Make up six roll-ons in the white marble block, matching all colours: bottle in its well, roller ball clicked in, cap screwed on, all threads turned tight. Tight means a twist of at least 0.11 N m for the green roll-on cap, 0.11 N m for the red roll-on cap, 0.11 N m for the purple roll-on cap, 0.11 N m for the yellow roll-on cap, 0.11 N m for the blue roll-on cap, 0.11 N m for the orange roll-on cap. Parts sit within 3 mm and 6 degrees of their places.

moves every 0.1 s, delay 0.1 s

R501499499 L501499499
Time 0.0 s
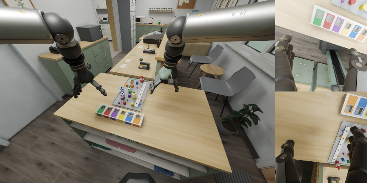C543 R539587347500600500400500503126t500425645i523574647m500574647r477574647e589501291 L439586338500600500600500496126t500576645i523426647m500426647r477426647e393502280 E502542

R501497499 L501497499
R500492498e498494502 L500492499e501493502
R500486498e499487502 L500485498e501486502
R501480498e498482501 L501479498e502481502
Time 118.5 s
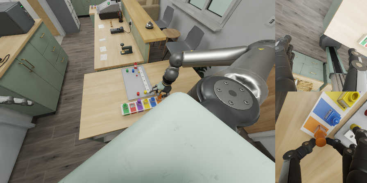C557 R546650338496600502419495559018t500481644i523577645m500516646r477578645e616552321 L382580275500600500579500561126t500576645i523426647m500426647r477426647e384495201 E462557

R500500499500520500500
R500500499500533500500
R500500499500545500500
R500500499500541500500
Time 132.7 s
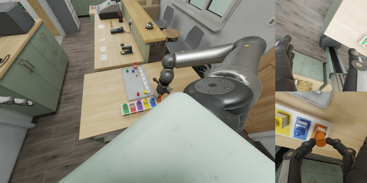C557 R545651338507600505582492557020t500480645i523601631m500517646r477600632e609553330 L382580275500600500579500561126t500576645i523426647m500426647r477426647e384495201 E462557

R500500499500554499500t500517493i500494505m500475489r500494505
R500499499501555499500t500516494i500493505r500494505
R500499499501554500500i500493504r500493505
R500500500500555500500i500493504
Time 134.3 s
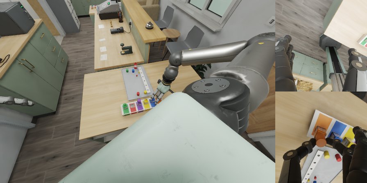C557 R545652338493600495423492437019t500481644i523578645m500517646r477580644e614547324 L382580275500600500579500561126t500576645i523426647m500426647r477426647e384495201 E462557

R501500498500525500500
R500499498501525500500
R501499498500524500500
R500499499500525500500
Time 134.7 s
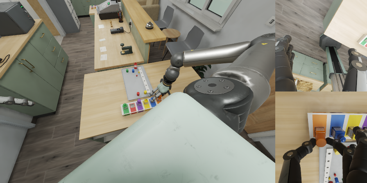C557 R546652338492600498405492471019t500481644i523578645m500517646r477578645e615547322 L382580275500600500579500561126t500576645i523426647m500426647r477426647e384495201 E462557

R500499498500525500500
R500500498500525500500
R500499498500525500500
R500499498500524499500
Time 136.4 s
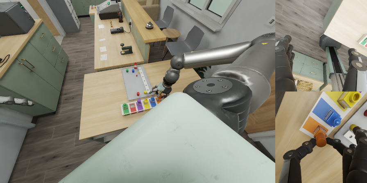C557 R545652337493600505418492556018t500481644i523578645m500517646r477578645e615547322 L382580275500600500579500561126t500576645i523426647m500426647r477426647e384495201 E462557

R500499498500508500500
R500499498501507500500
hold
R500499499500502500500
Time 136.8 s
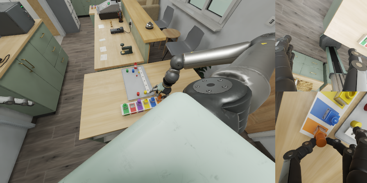C557 R545652337494600506424492564018t500481644i523578645m500517646r477578645e615547322 L382580275500600500579500561126t500576645i523426647m500426647r477426647e384495201 E462557

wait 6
R499499499t500508497m500487495
Rt500501500m500499500
Rt500499500m500501500
R500498498
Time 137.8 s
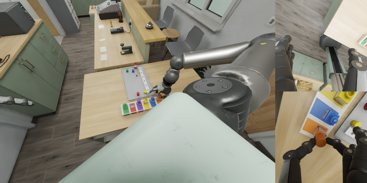C557 R545652338494600505424492565020t500480645i523578645m500518647r477578645e615547322 L382580275500600500579500561126t500576645i523426647m500426647r477426647e384495201 E462557

Rt500499500m500501500
R500498499
R500495499t500495500i500502499m500505500r500502499
R500490499t500490500i500512494m500509500r500512494
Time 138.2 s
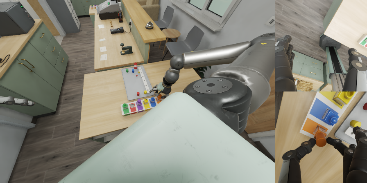C557 R545651337494600505425492565023t500479645i523578645m500519647r477578645e615547322 L382580275500600500579500561126t500576645i523426647m500426647r477426647e384495201 E462557

R499483504500499500500t500490500i500514492r500514492
R496479512500497500500t500494500i500514492r500514492
R491485527499493499500i500513491r500513491
R487494541499489498500i500512491r500511492
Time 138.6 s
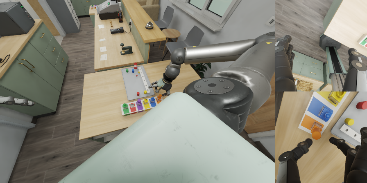C557 R544644342494600505422492563040t500470645i523592638m500528647r477592637e616546322 L382580275500600500579500561126t500576645i523426647m500426647r477426647e384495201 E462557

R485501548499488498500r500508493
R485505547499489498500r500505496
R488505540499491499500i500503498
R491504532500492499500
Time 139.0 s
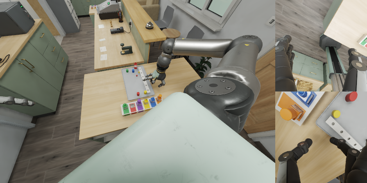C557 R538645362496600502413495549041t500470645i523601630m500528647r477602630e607553331 L382580275500600500579500561126t500576645i523426647m500426647r477426647e384495201 E462557

R493502521501494499500
R496501512501496499500
R498500506
hold
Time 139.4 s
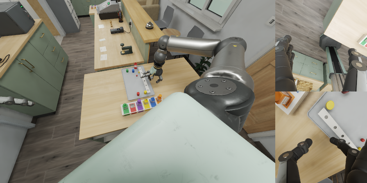C557 R535647371497600501409496541041t500470645i523603629m500528647r477602629e600557337 L382580275500600500579500561126t500576645i523426647m500426647r477426647e384495201 E462557

hold
hold
B499499502
B497497510
B493494521
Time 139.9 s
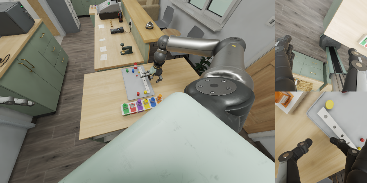C557 R535647371497600502409496542041t500470645i523603629m500528647r477602629e600558337 L382580275500600500579500561126t500576645i523426647m500426647r477426647e385495201 E462557

R501499498 B490490532
B487487541
B484484550
B482482557
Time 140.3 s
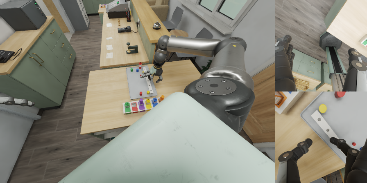C557 R535647371497600502409496542041t500470645i523603629m500528647r477602629e601558336 L382580275500600500579500561126t500576645i523426647m500426647r477426647e385495200 E462557

B480479565
B478477571
B477475575
B477475576
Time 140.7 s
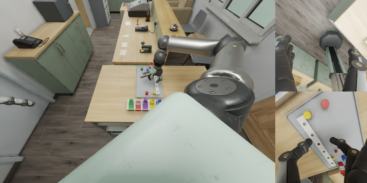C557 R535647371497600502409496542041t500470645i523603629m500528647r477602629e601558337 L382580275500600500579500561126t500576645i523426647m500426647r477426647e385495201 E462557

B476475578
B476476577
B477476574
B479477571
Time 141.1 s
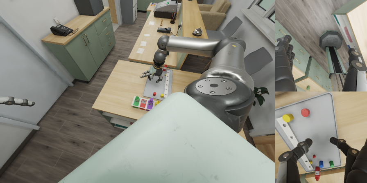C557 R535647371497600502409496542041t500470645i523603629m500528647r477602629e600558337 L382580275500600500579500561126t500576645i523426647m500426647r477426647e384495201 E462557

B480479567
B482481559
B484484550
B486486543
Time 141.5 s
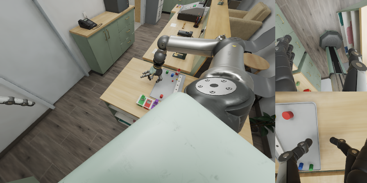C557 R535647371497600502409496542041t500470645i523603629m500528647r477602629e600558337 L382580275500600500579500561126t500576645i523426647m500426647r477426647e384495201 E462557

B489490534
B493493523
B496497512
hold
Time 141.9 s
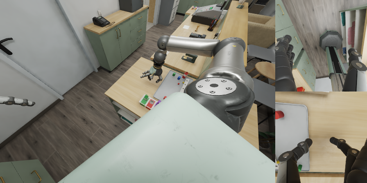C557 R535647372497600502409496542041t500470645i523603629m500528647r477602629e599558337 L382580275500600500579500561126t500576645i523426647m500426647r477426647e384495201 E462557

hold
hold
hold
R501499498
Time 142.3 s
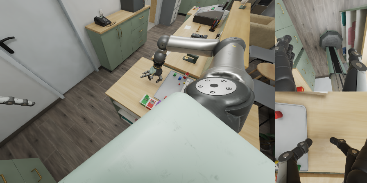C557 R535647371497600502409496542041t500470645i523603629m500528647r477602629e600558337 L382580275500600500579500561126t500576645i523426647m500426647r477426647e385495201 E462557

hold
hold
hold
R504497501500501500500
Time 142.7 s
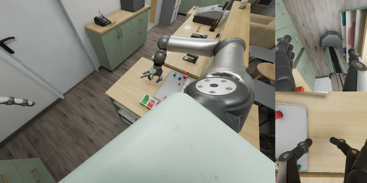C557 R535647371497600502409496542041t500470645i523603629m500528647r477602629e600558337 L382580275500600500579500561126t500576645i523426647m500426647r477426647e384495201 E462557

R511495503500502500500
R522496506500504500500
R531499510500505500500
R542500515500507500500
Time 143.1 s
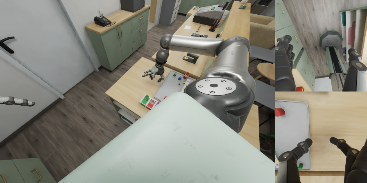C557 R540646373497600502411497545041t500470645i523603629m500528647r477602629e603556335 L382580275500600500579500561126t500576645i523426647m500426647r477426647e385495201 E462557

R549500518500508500500
R553501519501509500500
R552502519501509500500
R553502519500509500500
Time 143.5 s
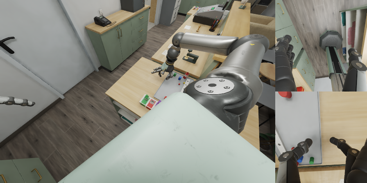C557 R560647381497600502417496555041t500470645i523603629m500528647r477602629e610551328 L382580275500600500579500561126t500576645i523426647m500426647r477426647e384495201 E462557

R552501519500509500500
R552501519501509500500
R552502519501509500500
R551502519500509499500
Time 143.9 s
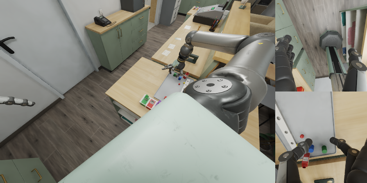C557 R584648390497600502425496566041t500470645i523603629m500528647r477602629e613548325 L382580275500600500579500561126t500576645i523426647m500426647r477426647e384495201 E462557

R551502518500509499500
R550503518501508500500
R548503518501508500500
R542503515501507499500
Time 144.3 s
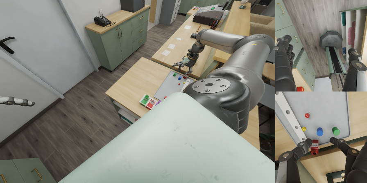C557 R606650399497600502434496575041t500470645i523603629m500528647r477602629e610551328 L382580275500600500579500561126t500576645i523426647m500426647r477426647e384495201 E462557

R531504511500505499500
R519504506500504499500
R508504501
hold
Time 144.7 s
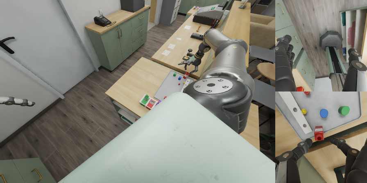C557 R620652405497600502441496581041t500470645i523603629m500528647r477602629e601559336 L382580275500600500579500561126t500576645i523426647m500426647r477426647e384495200 E462557

R501499498
hold
hold
hold
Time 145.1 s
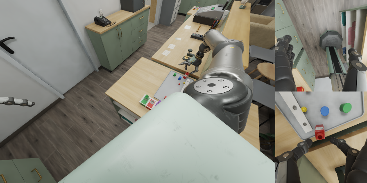C557 R621653405498600502441497581041t500470645i523603629m500528647r477602629e600560337 L382580275500600500579500561126t500576645i523426647m500426647r477426647e384495201 E462557

hold
hold
R498498497
hold
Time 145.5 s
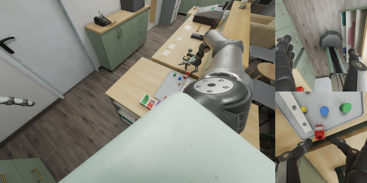C557 R621653405498600502441497581041t500470645i523603629m500528647r477602629e600560336 L382580275500600500579500561126t500576645i523426647m500426647r477426647e384495200 E462557

hold
hold
hold
R501505498
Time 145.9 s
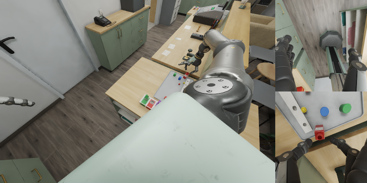C557 R621653405498600502441497581041t500470645i523603629m500528647r477602629e600560336 L382580275500600500579500561126t500576645i523426647m500426647r477426647e384495201 E462557

R502511497
R501515497500499500500e493505503
R501516498e492506504
R500514499e490510505
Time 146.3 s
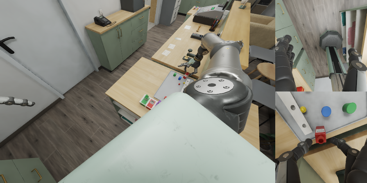C557 R621659405498600502441497580041t500470645i523603629m500528647r477602629e598561337 L382580275500600500579500561126t500576645i523426647m500426647r477426647e384495201 E462557

R500510498e490510504
R499505498e493506502
Re496502501
Re498501500
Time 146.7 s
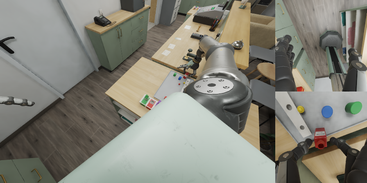C557 R622663405498600502441497581041t500470645i523603629m500528647r477602629e596564339 L382580275500600500579500561126t500576645i523426647m500426647r477426647e384495200 E462557

Re498501500
Re497501500
Re497501500
Re497501500
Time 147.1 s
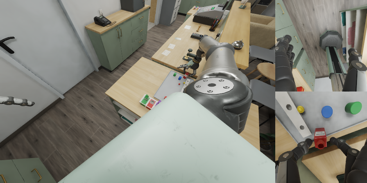C557 R622663405498600502441497581041t500470645i523603629m500528647r477602629e596564339 L382580275500600500579500561126t500576645i523426647m500426647r477426647e384495201 E462557

Rt500502500m500498500
R499499497t500505500m500494500
hold
R500499497t500505500m500494500 L500499498
Rt500505500m500494500
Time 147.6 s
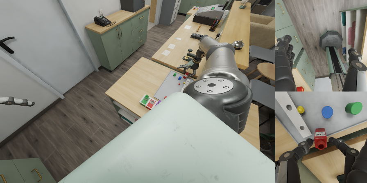C557 R622663405498600502441497581034t500473645i523603629m500524647r477602629e596564338 L382580275500600500579500561126t500576645i523426647m500426647r477426647e384495201 E462557

Rt500505500m500494500
Rt500505500m500494500
Rt500501500m500498499
R499498497t500506498i500498501m500490496r500499501
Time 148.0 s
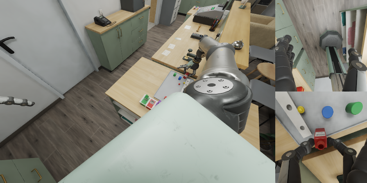C557 R622663405498600502441497581025t500477645i523603629m500520647r477602629e596564338 L382580275500600500579500561126t500576645i523426647m500426647r477426647e384495201 E462557

R499494497t500512496i500495504m500481492r500496504
R499488497t500516494i500494505m500475489r500493506
R496478494501498500500i500494505m500477490r500492506
R490471490501494500500t500516494i500494505m500477490r500493505
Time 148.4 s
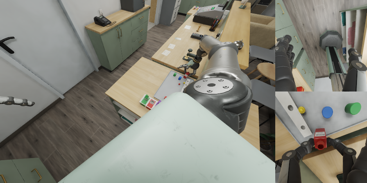C557 R621661404498600502441497581023t500478645i523599632m500518646r477599632e598562337 L382580275500600500579500561126t500576645i523426647m500426647r477426647e384495200 E462557

R482474482500489500500i500494505r500494505
R472482476499484500500i500493505r500493504
R467486472499481500500i500493504r500493504
R461489468500477501500i500495503r500494504
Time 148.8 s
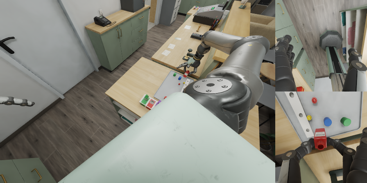C557 R614651398498600502429497570022t500478645i523592638m500518646r477591638e611551327 L382580275500600500579500561126t500576645i523426647m500426647r477426647e384495201 E462557

R455492463500473501500i500495503r500493504
R453494461499471501500i500493504r500493504
R453495461499471501500i500494503r500496502
R452496461499471501500t500516494r500498501e505496492
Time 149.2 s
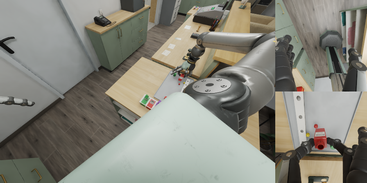C557 R596647383497600501407497538022t500478645i523585642m500518646r477583643e618542318 L382580275500600500579500561126t500576645i523426647m500426647r477426647e384495201 E462557

R452497461499472501500i500497501r500498501
R452498461500472501500i500497501
R453498461500471500500
R453498461499471500500
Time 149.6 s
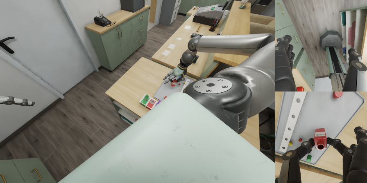C557 R575646367497600500400497495022t500478645i523580644m500518646r477580644e619540315 L382580275500600500579500561126t500576645i523426647m500426647r477426647e384495201 E462557

R453499461499472500500
R452499461499472501500
R454499462499472501500
R454500462500472500500
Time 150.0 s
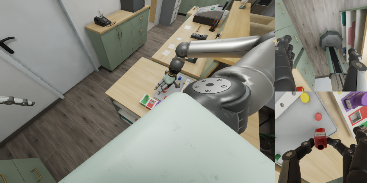C557 R554646350497600498412497452022t500478645i523578645m500518646r477580645e616544320 L382580275500600500579500561126t500576645i523426647m500426647r477426647e384495201 E462557

R455501463500472500500
R465502470499478500500
R474503478499485500500
R486504487500491500500
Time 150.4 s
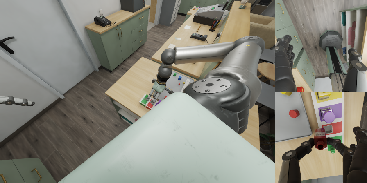C557 R536647335498600497437497422022t500478645i523578645m500518646r477580645e607554331 L382580275500600500579500561126t500576645i523426647m500426647r477426647e385495201 E462557

R495504494
hold
R500500498
hold
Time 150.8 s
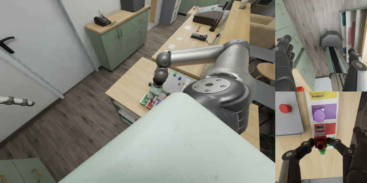C557 R532648332498600497444497417022t500478645i523578645m500518646r477580645e604558334 L382580275500600500579500561126t500576645i523426647m500426647r477426647e385495201 E462557

R500499499
hold
hold
R501499499
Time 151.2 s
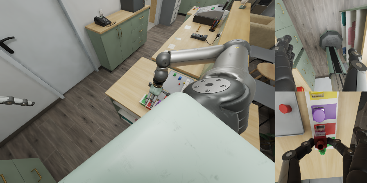C557 R532648332498600497444497417022t500478645i523578645m500518646r477580645e604558334 L382580275500600500579500561126t500576645i523426647m500426647r477426647e385495201 E462557

R502499499
hold
hold
R500500499
R498503498501499500500
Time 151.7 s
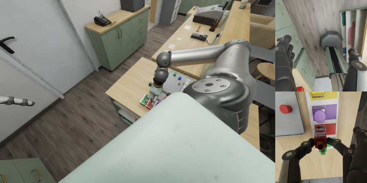C557 R532648332498600497444497418022t500478645i523578645m500518646r477580645e604558334 L382580275500600500579500561126t500576645i523426647m500426647r477426647e384495201 E462557

R497507497502499500500
R498508498
R499508499
R500509499e497502502
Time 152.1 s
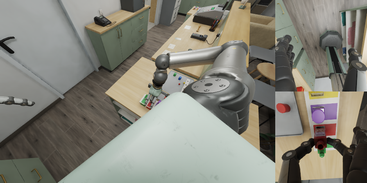C557 R532651331498600498444498417022t500478645i523578645m500518646r477580645e603560335 L382580275500600500579500561126t500576645i523426647m500426647r477426647e385495201 E462557

R500511498e495502503
R500512499
R500513499
R500512499
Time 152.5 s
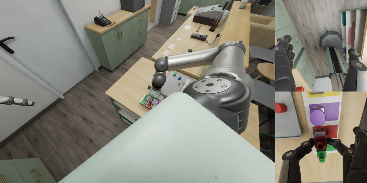C557 R531656331498600499444498417022t500478645i523578645m500518646r477580645e602561335 L382580275500600500579500561126t500576645i523426647m500426647r477426647e385495201 E462557

R501508499
R501504499
hold
hold
